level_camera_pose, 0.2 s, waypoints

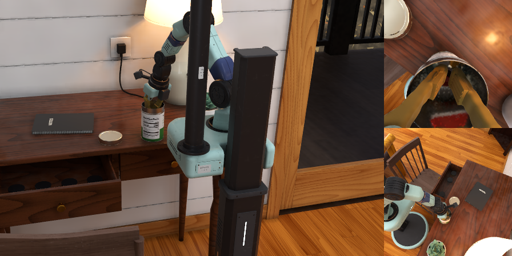R -104 767 1706, -19 96 20, 71 0 70, 4. Camera 991, 2 43 90, 100 -5 0
R474692677481596520571500570004

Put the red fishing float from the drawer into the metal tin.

R474692676480596520571500570019
